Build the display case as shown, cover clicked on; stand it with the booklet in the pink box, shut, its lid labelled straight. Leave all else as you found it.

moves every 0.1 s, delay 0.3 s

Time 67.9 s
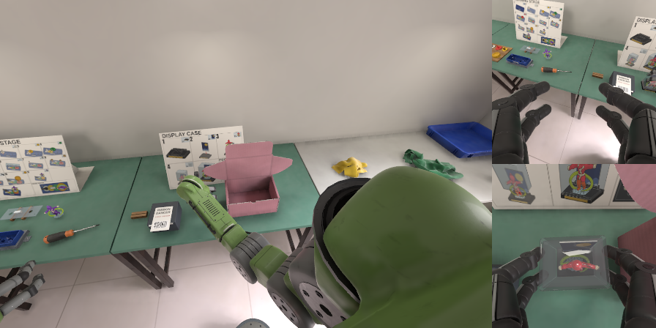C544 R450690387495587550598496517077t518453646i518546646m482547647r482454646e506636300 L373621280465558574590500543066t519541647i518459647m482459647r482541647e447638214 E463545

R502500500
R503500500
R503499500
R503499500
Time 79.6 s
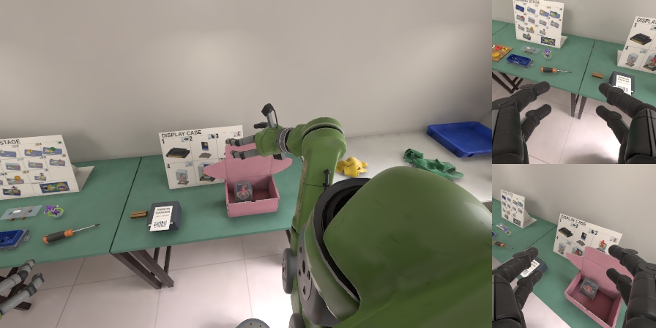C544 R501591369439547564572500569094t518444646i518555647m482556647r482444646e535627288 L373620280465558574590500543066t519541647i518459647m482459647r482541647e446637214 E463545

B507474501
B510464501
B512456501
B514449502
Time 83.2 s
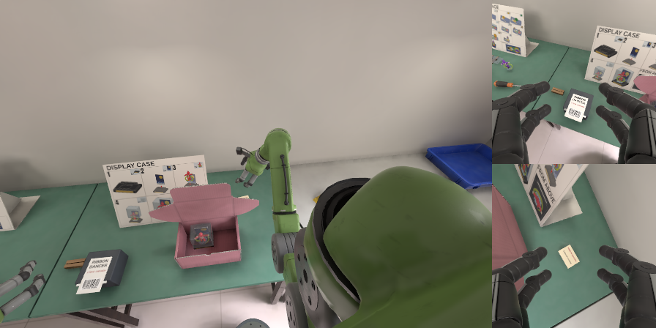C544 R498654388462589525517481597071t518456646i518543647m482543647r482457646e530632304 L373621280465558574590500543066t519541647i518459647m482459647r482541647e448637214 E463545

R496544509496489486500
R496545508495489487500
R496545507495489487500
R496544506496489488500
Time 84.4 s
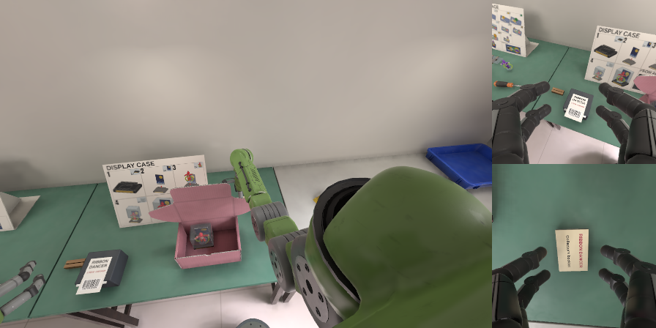C544 R496700395500600499473501596072t518456646i518544647m482544647r482457646e518629322 L373621280465558574590500543066t519541647i518459647m482459647r482541647e448637213 E463545

R498513497
R499515498501500500500
R500513499
R500513499
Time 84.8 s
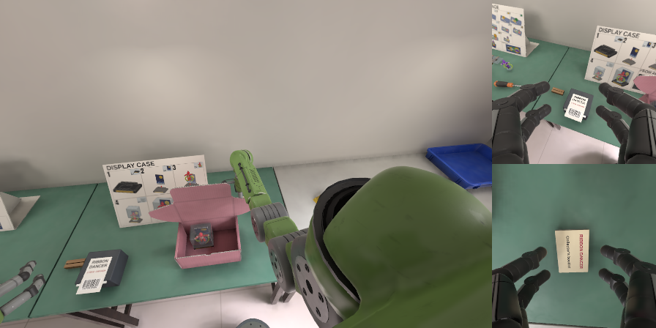C544 R495703394500600500473500596072t518456646i518544647m482544647r482457646e518629321 L373621280465558574590500543066t519541647i518459647m482459647r482541647e448637213 E463545

R500512499
R500506499
hold
hold
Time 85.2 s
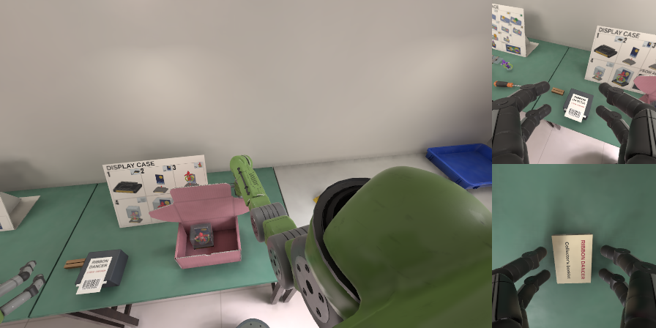C544 R495709394500600500473500596072t518456646i518544647m482544647r482457646e518630322 L373621280465558574590500543066t519541647i518459647m482459647r482541647e448637213 E463545

Rt500505500i500495500m500495500r500505501
hold
Rt500505500m500495500r500505500
Rt500505500i500495500m500495500r500505500
Rt500505500i500495500m500495500r500505500
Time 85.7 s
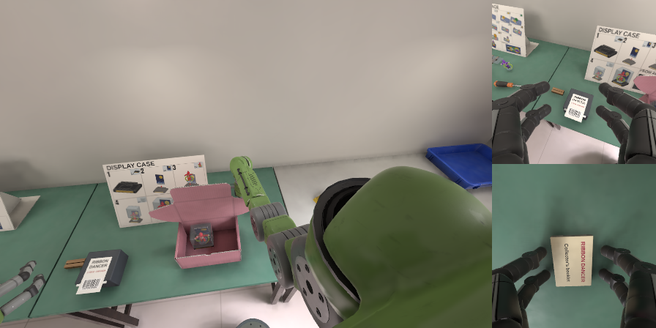C544 R495709394500600500473500596066t518460646i518541647m482541647r482458646e518630322 L373621280465558574590500543066t519541647i518459647m482459647r482541647e448637213 E463545

Rt500505500i500495500m500495500r500505500
Rt500505500i500495500m500495500r500505500
Rt500505500i500495500m500495500r500505500
Rt500500501i500495500m500495500r500505500
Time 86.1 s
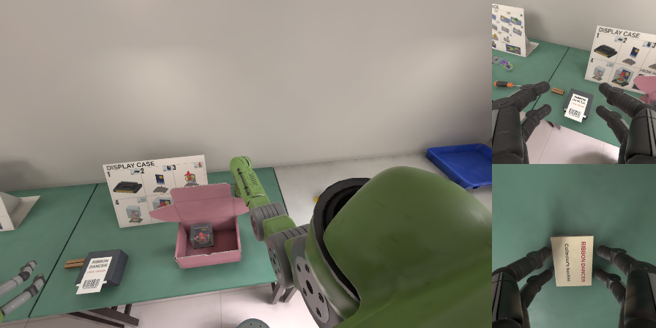C544 R495709395500600500473500596057t518464647i518537647m482537647r482461646e518630322 L373621280465558574590500543066t519541647i518459647m482459647r482541647e448637213 E463545

Rt500499500i500500499m500500499r500505500
Rt500501500i500499500m500499500r500500501
Rt500506499i500494499m500494499r500505500
Rt500510498i500488498m500488498r500510498
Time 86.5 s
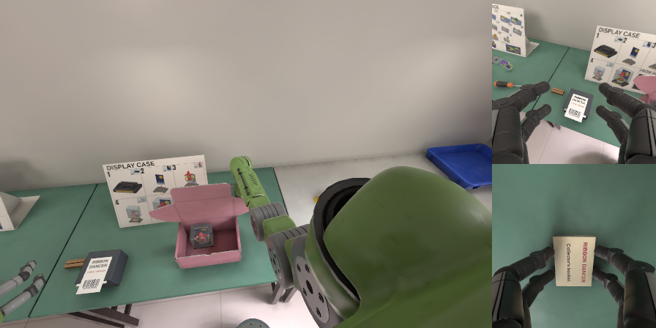C544 R495709395500600501473499596052t518466647i518535647m482533647r482465646e518630322 L373621280465558574590500543066t519541647i518459647m482459647r482541647e448637213 E463545

Rt500509498
Rr500510498
hold
hold
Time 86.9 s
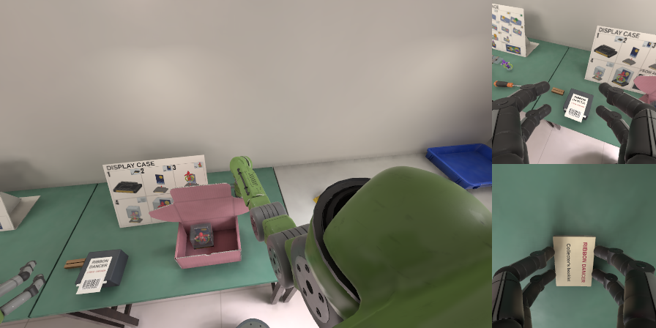C544 R495709395500600500473500596050t518468647i518534646m482533646r482466646e518630322 L373621280465558574590500543066t519541647i518459647m482459647r482541647e448637214 E463545

R501492499
R501483499501501501500
R500473501503504503500
R500469502504507506500
R500468503506509509500
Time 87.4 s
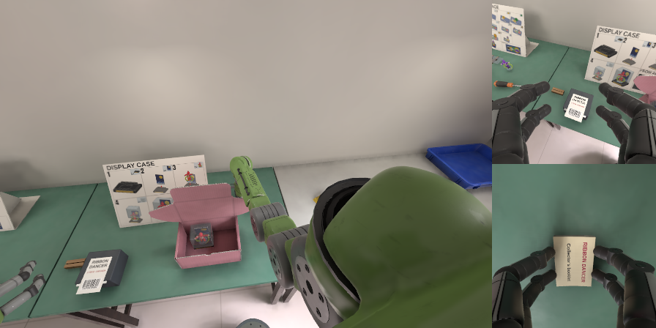C544 R495707394500600501473499596050t518468647i518534646m482532646r482466646e518630321 L373621280465558574590500543066t519541647i518459647m482459647r482541647e448637213 E463545

R500469503508512511500
R500468502508513512500
R500465501507513512500
R500461499506513513500
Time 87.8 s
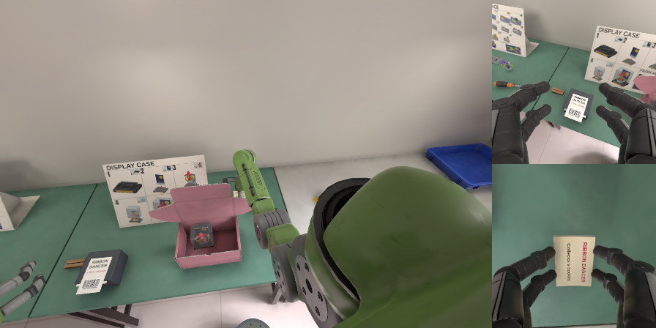C544 R495694396490599509485489598050t518468647i518534646m482532646r482466646e522633314 L373621280465558574590500543066t519541647i518459647m482459647r482541647e448637213 E463545

R499458497505513514500
R499454495504512515500
R500451492503512515500
R501448489502512515500
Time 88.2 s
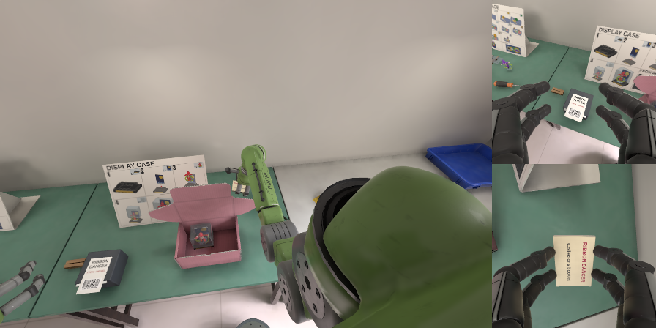C544 R494678396475594523508478597050t518468647i518534646m482532646r482466646e526635307 L373621280465558574590500543066t519541647i518459647m482459647r482541647e448637213 E463545

R501447488501512515500
R501446486501512514500
R501446484501511514500
R503447482501511514500
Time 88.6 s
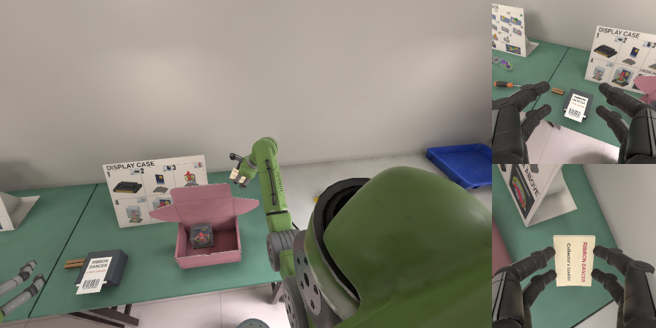C544 R494654393458584534533479592050t518468647i518534646m482532646r482466646e529633302 L373621280465558574590500543066t519541647i518459647m482459647r482541647e448637213 E463545

R504447481501510514500
R505448480502510514500
R506448478502510514500
R507449476503509514500
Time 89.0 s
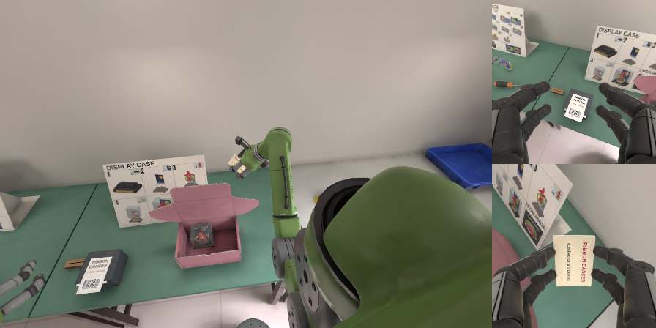C544 R494633387450575543550485585050t518468647i518534646m482532646r482466646e532629296 L373621280465558574590500543066t519541647i518459647m482459647r482541647e448637214 E463545

R508450475504509513500
R509453475505508513500
R510457476505507513500
R508466481504506510500
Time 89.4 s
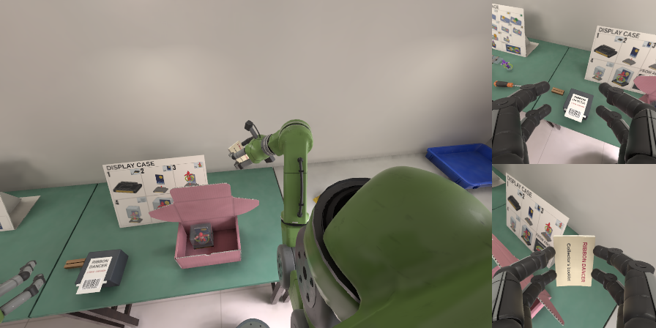C544 R497611377443562554564493577050t518468647i518534646m482532646r482466646e534626289 L373621280465558574590500543066t519541647i518459647m482459647r482541647e448637214 E463545

R506477487503504507500
R503488493
hold
Re502517524
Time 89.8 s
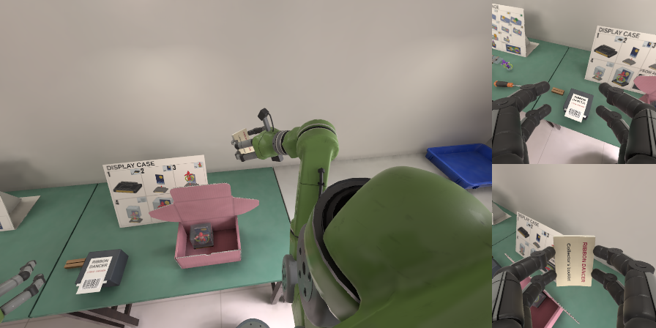C544 R500593369440548564572499569050t518468647i518534646m482532646r482466646e535625283 L373621281465558574590500543066t519541647i518459647m482459647r482541647e447637214 E463545

hold
B499501499
B496505492
B489513478
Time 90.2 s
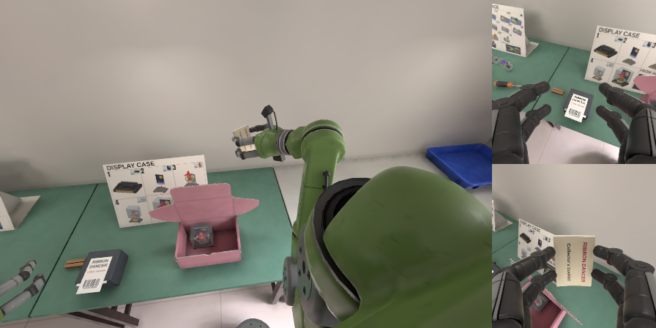C544 R500592368439547564573500569050t518468647i518534646m482532646r482466646e535624283 L373621280465558574590500543066t519541647i518459647m482459647r482541647e448637214 E463545

B481523462
B474532448
B469539438
B466543432
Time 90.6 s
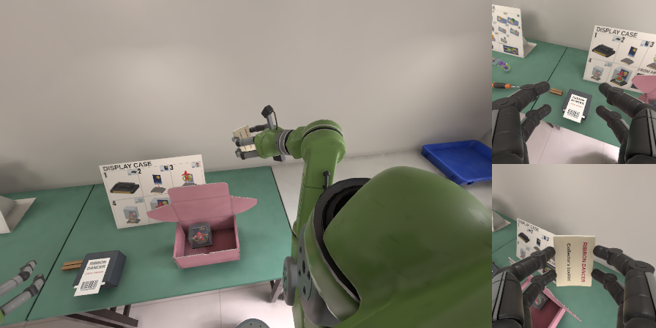C545 R501593367439547564573500569050t518468647i518534646m482532646r482466646e535624277 L373621279465558573590500543066t519541647i518459647m482459647r482541647e447637210 E463545

B465544430
B466543432
B470539437
R499501503500501500500 B475533446
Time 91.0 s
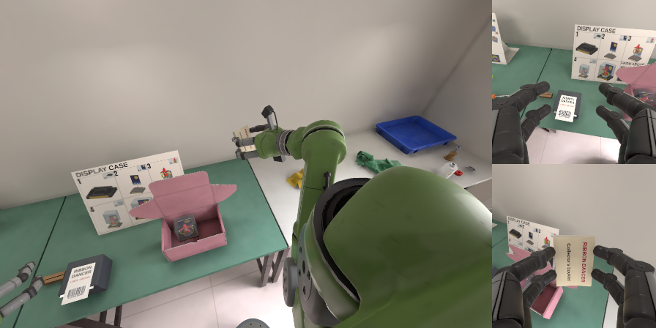C544 R500591368439547564573500569050t518468647i518534646m482532646r482466646e535624279 L373621280465557574590500543066t519541647i518459647m482459647r482541647e446637213 E463545

B480524459
R500502504500500500500 B487515475
B495506490
hold
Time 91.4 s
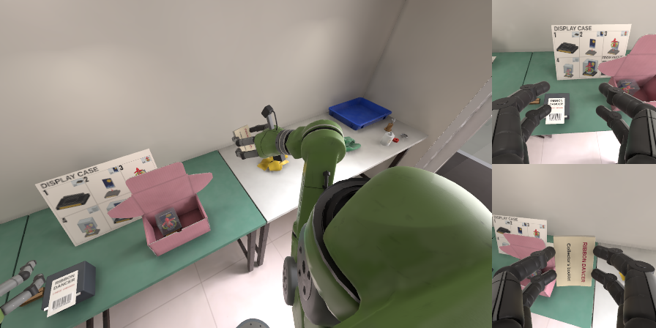C544 R501591368440547565573500568050t518468647i518534646m482532646r482466646e535625282 L373621281465558574590500543066t519541647i518459647m482459647r482541647e447637215 E463545

R501502505
hold
hold
hold
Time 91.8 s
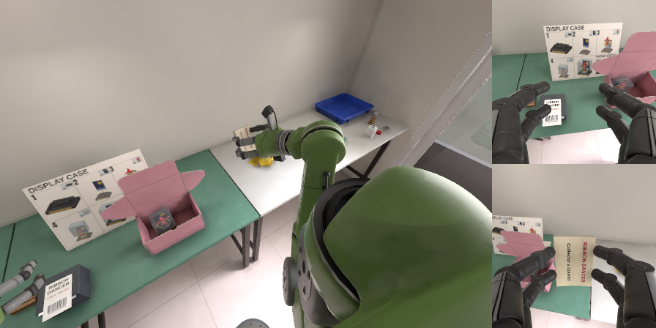C544 R501592368440547565573500568050t518468647i518534646m482532646r482466646e535625282 L373621281465558574590500543066t519541647i518459647m482459647r482541647e447637214 E463545

hold
hold
hold
hold
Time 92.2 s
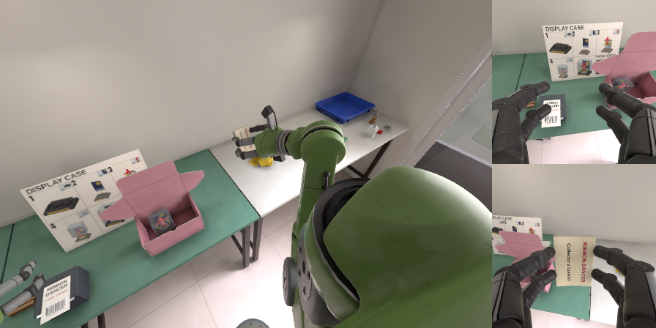C544 R501592368440547565573500568050t518468647i518534646m482532646r482466646e535625282 L373621280465558574590500543066t519541647i518459647m482459647r482541647e448637214 E463545

L501500500
R501504499e500504500 L501504499e500504500
R501510498e500511500 L500511498e500511500
R500517498e500518500 L500517498e500518500
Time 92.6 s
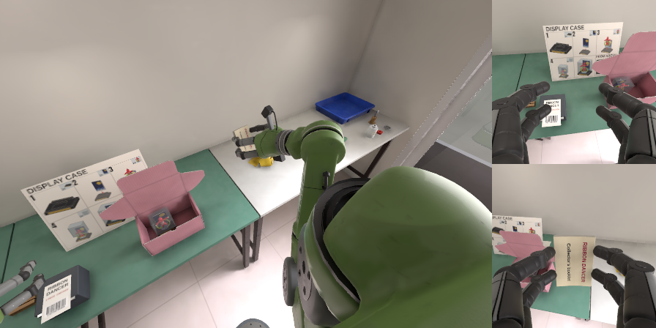C544 R501592368440547565573500568050t518468647i518534646m482532646r482466646e535625282 L373621280465558574590500543066t519541647i518459647m482459647r482541647e448637214 E463545

R500523499e500523498 L500523499e502522499
R501527499e500525497 L501526500e503524499
R501525499e500524498 L501525500e502524499
R501523499e500523500 L501523499e500523500
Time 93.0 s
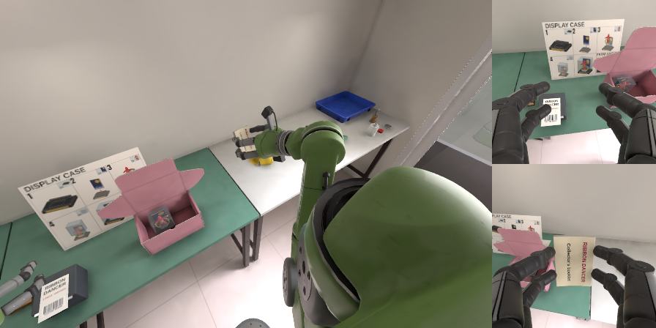C544 R500593368440547565573500568050t518468647i518534646m482532646r482466646e535625282 L373622280465558574590500543066t519541647i518459647m482459647r482541647e448637214 E463545

R501522499e500522500 L501522499e500523500
R501520499e500521501 L500520499e499522500
R500520499e500521501 L500520499e500521500
R500520499e500521500 L500521499e500521500
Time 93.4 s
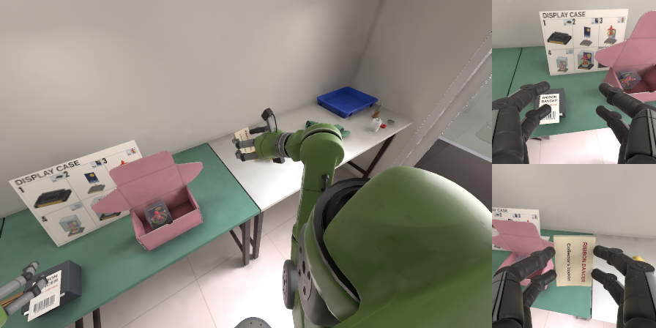C544 R501594368440547565573500568050t518468647i518534646m482532646r482466646e535627281 L373623281465558574590500543066t519541647i518459647m482459647r482541647e449639213 E463545

R501520499e500520500 L501520499e500521500
R501517499e500519502 L501516499e498520501
R501510499e500514505 L501510499e496515502
hold
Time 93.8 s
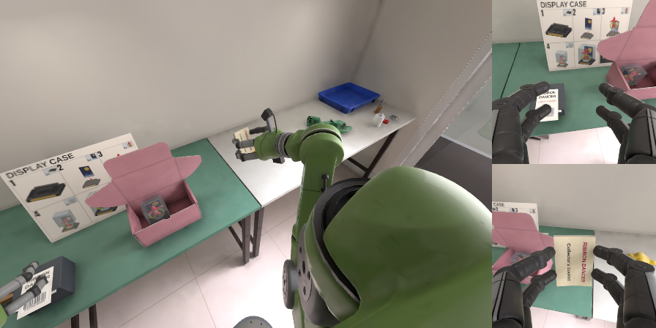C544 R500593368440547565573500568050t518468647i518534646m482532646r482466646e535627281 L373623281465558574590500543066t519541647i518459647m482459647r482541647e448639213 E463545

hold
hold
hold
hold
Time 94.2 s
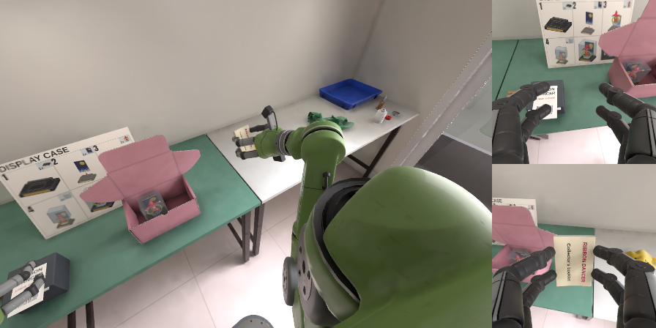C544 R501592368440547565573500568050t518468647i518534646m482532646r482466646e535625283 L373621280465558574590500543066t519541647i518459647m482459647r482541647e447637214 E463545

R492506499500498497500
R482513499499495494500 L500500499
R470521499499492491500
R462526499499489488500
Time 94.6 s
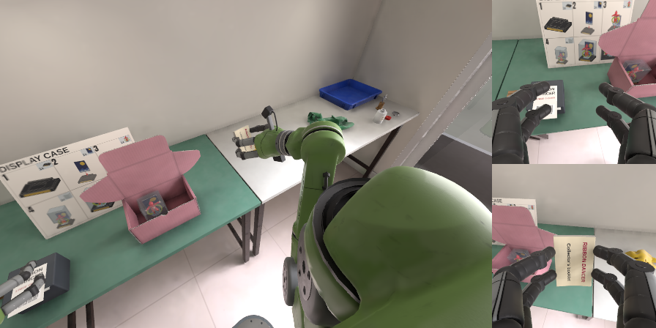C544 R500592368440547564573499569050t518468647i518534646m482532646r482466646e534625283 L373621281465558574590500543066t519541647i518459647m482459647r482541647e447637214 E463545

R457529498499487487500
R456528498499487486500
R456527497499487486500
R456525496499486487500
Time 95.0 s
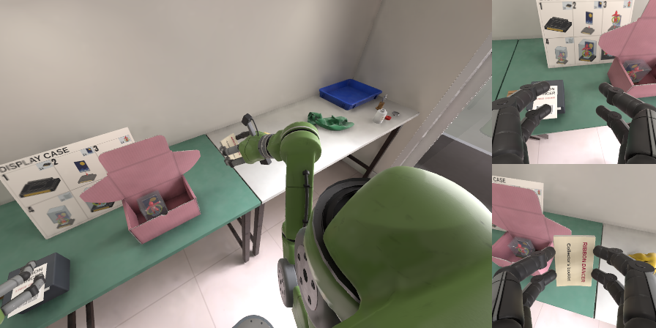C544 R484604367440559554560489579050t518468647i518534646m482532646r482466646e531626285 L373621280465558574590500543066t519541647i518459647m482459647r482541647e447637214 E463545

R458523495499485487500
R461522495499485487500e480496516
R463520496499486487500e479496517
R465519496499486488500e478494517
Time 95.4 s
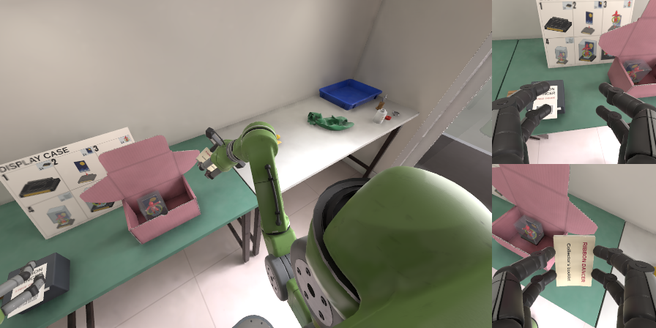C544 R467615366443570542542480589050t518468647i518534646m482532646r482466646e524625291 L373621280465558574590500543066t519541647i518459647m482459647r482541647e448637214 E463545

R468518497499486488500
R471517497499486487500
R474515498498486487500
R477515499498486488500
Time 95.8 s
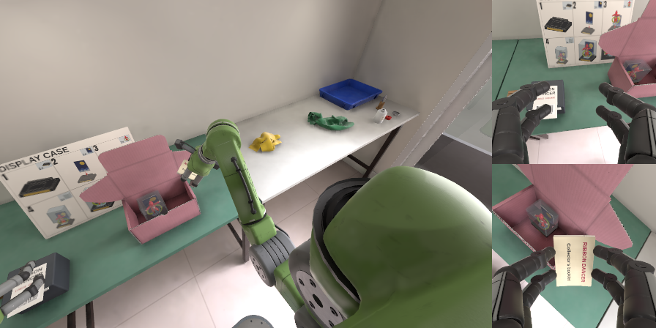C544 R451624364450581530518476595050t518468647i518534646m482532646r482467646e515622298 L373621280465558574590500543066t519541647i518459647m482459647r482541647e448637214 E463545

R480515500498486488500
R482514500498486487500
R484513501498486487500
R487513502498486487500
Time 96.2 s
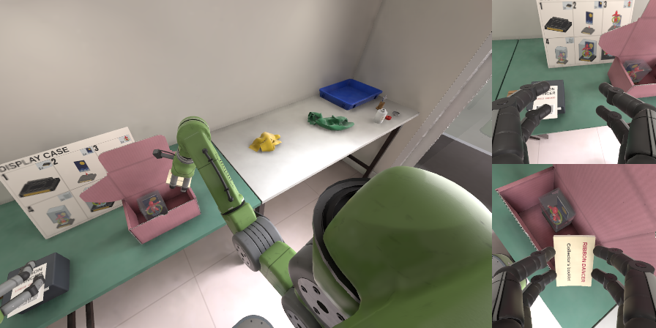C544 R439633363464592517489478597050t518468647i518534646m482532646r482467646e505616304 L373621280465558574590500543066t519541647i518459647m482459647r482541647e448637214 E463545

R491513503498486488500
R493513503497486488500
R493512503497487488500
R494511504498488488500
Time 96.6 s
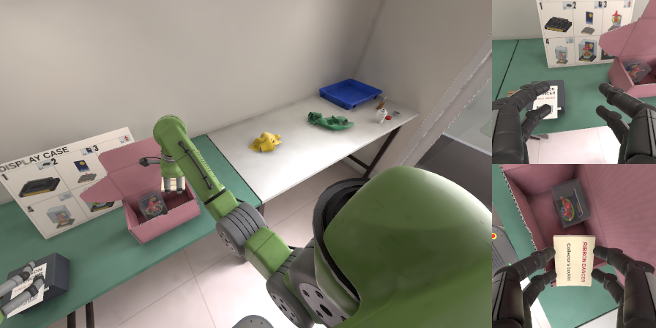C544 R434638364479597508468485594050t518468647i518534646m482532646r482467646e495609310 L373621280465558574590500543066t519541647i518459647m482459647r482541647e448637214 E463545

R495509503499491491500
R497505501499494494500
R500502500500497497500
hold
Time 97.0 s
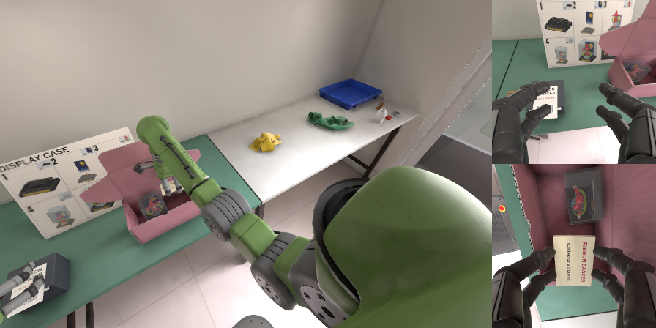C544 R431644365496600501449497586050t518468647i518534646m482532646r482467646e487603314 L373621280465558574590500543066t519541647i518459647m482459647r482541647e448637213 E463545

R501499499
R501499499500500501500
hold
hold
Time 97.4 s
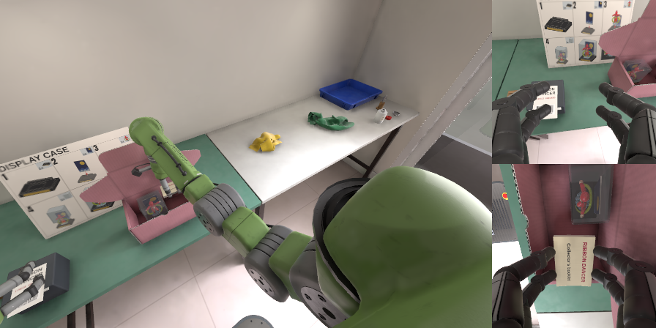C544 R431645366500600501445499584050t518468647i518534646m482532646r482467646e486602315 L373621280465558574590500543066t519541647i518459647m482459647r482541647e448637214 E463545

R502505499500498500500
R503512498499496500500
R503521498499496500500
R501526499
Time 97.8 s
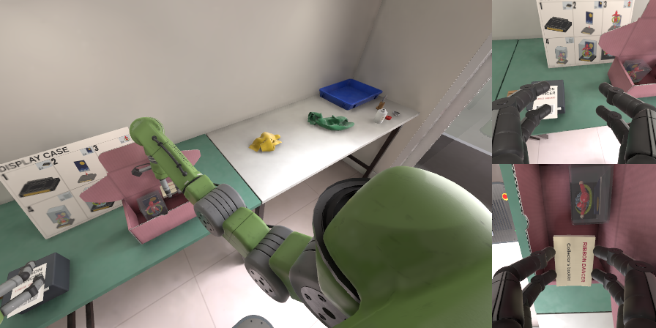C544 R431645366500600501445499584050t518468647i518534646m482532646r482467646e486603315 L373621280465558574590500543066t519541647i518459647m482459647r482541647e448637214 E463545

R501529500e501520499 Le499499500
R501529499
R501529499
R501528499
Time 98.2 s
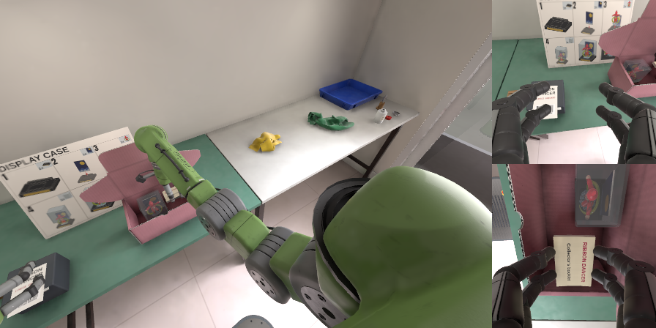C544 R431655365500600499442500581050t518468647i518534646m482532646r482467646e487610314 L373621280465558574590500543066t519541647i518459647m482459647r482541647e448637213 E463545

R501527499
R501524499
R501518500
R501512500
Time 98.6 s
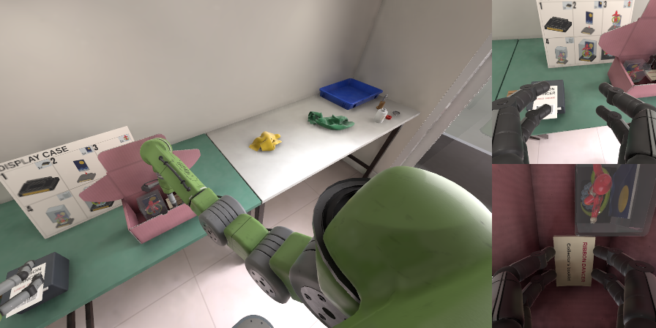C544 R431669365500600499442501581050t518468647i518534646m482532646r482467646e488615313 L373620280465558574590500543066t519541647i518459647m482459647r482541647e448636213 E463545

R501508499
R502507499
hold
hold
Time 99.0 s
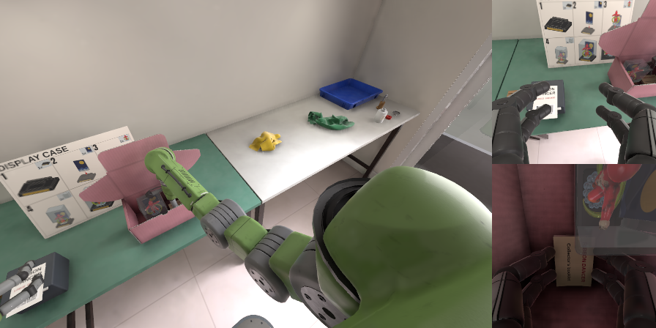C544 R431675365500600500442500581050t518468647i518534646m482532646r482467646e488617313 L373620280465558574590500543066t519541647i518459647m482459647r482541647e448636213 E463545

hold
hold
Rt500504499i500495499m500495499r500505499
Rt500501500i500499500m500499500r500501500
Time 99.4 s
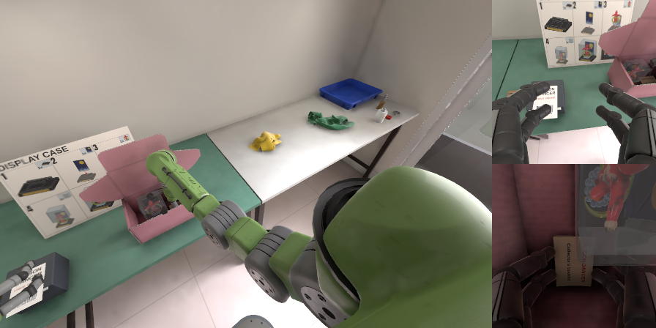C544 R431677365500600500442500581050t518468647i518534646m482532646r482467646e488617313 L373620280465558574590500543066t519541647i518459647m482459647r482541647e448636213 E463545

Rt500499500i500501500m500501500r500499500
Rt500498500i500501500m500501500r500498500
Rt500498500i500502500m500502500r500498500
Rt500497500i500503500m500503500r500497500
Rt500495500i500504500m500505500r500496500
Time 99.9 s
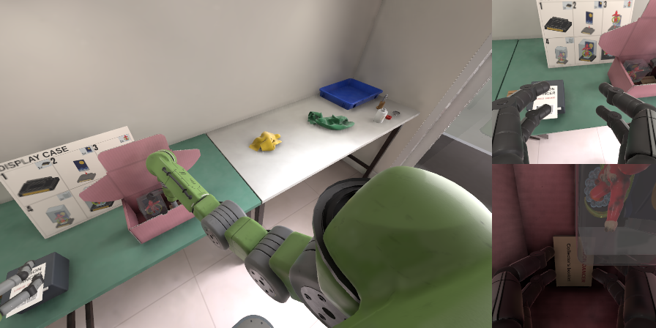C544 R431676365500600500442500581053t518466647i518535646m482534647r482465646e488617313 L373620280465558574590500543066t519541647i518459647m482459647r482541647e448636213 E463545

Rt500496500i500503500m500504500r500497500
hold
hold
hold
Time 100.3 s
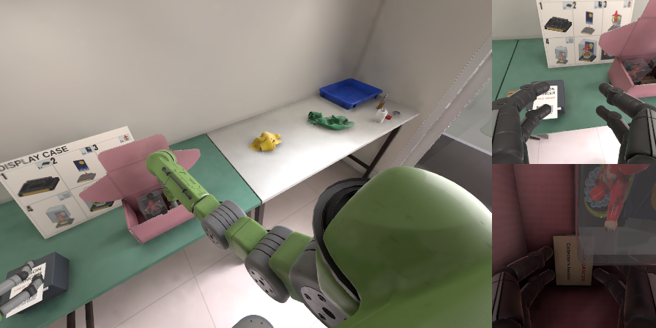C544 R431676365500600500442500581060t518462647i518538646m482537647r482462646e488617313 L373620280465558574590500543066t519541647i518459647m482459647r482541647e448636213 E463545

hold
R501490499 L504496508499500500500
R501479499 L508492519498499499500
R501469500 L512487531498499498500
R501464500 L514483540497499498500
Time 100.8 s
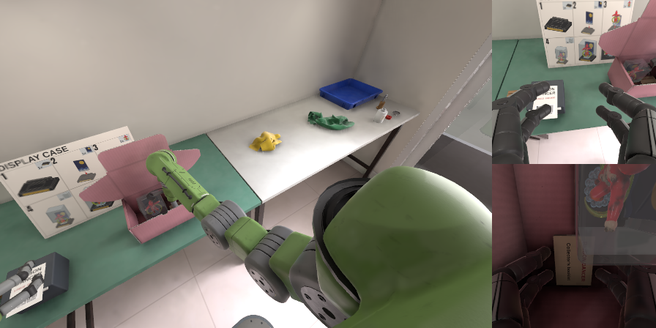C544 R431675365500600500441500581062t518461647i518539646m482539647r482461646e488617313 L374620282465558573590500543066t519541647i518459647m482459647r482541647e448636214 E463545

R501461500 L516481545496498498500
R501460499500501500500 L517480547496498498500
R502463498500503504500 L517479548497498498500
R503467497499505508500e508494500 L517478547497499499500e486480539
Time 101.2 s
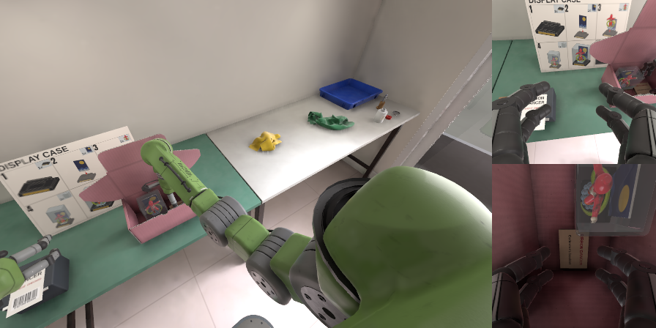C544 R431660365499600500441499581062t518461647i518539646m482539647r482461646e488611314 L379614298465563570589499545066t519541647i518459647m482459647r482541647e441631222 E463545

R504476495498507511500e513504498 L518477546497499499500e489478541
R505484494499509514500 L517477547497499498500e492476543
R505489493499510515500e512510495 L517478547497498498500e495472542
R505491493498510515500 L517479547497498498500
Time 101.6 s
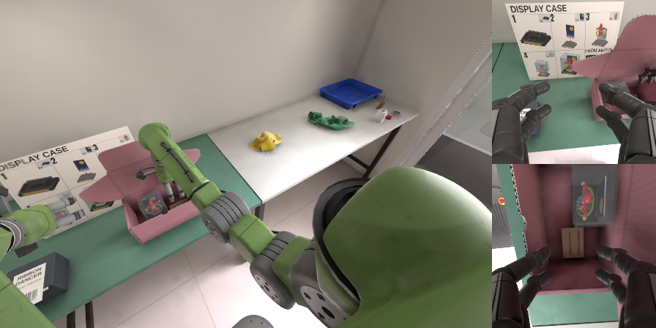C544 R432647364489599500448494585062t518461647i518539646m482539647r482461646e491609313 L385605319465568565588500547066t519541647i518459647m482459647r482541647e436622238 E463545

R506492494498510516500 L516479547497499498500
R507492494498509516500 L516480547497499498500
R507492495498509516500 L517482548496498498500
R508493497497510516500 L517486548496498498500
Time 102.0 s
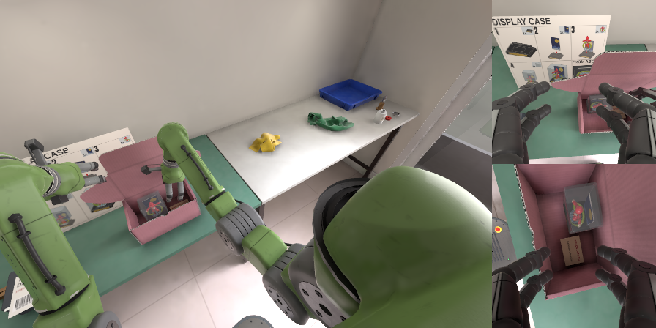C544 R433644361467594502464485592062t518461647i518539646m482539647r482461646e501618308 L392598339466572560587499550066t519541647i518459647m482459647r482541647e434611256 E463545

R510494498496510515500 L516494547495498497500
R510495498496509515500 L515501542495498497500
R510496499496509515500 L511508530495498497500
R509497499496509516500 L506512517497498498500
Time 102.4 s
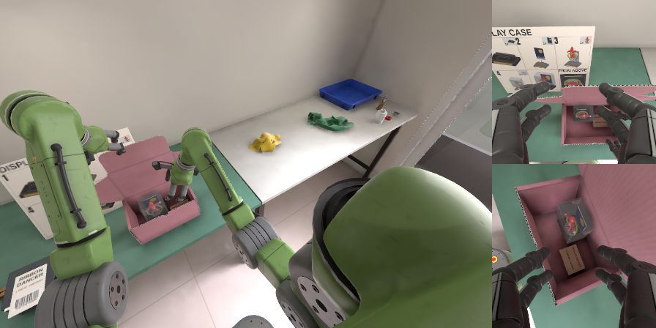C544 R436641360446584505482483597062t518461647i518539646m482539647r482461646e510624303 L399592360468578553585500553066t519541647i518459647m482459647r482541647e436594272 E463545

R509498499496509516500 L502509506499499499500
R509500500495509515500 L500504500
R508502501495509515500
R506505501496509516500
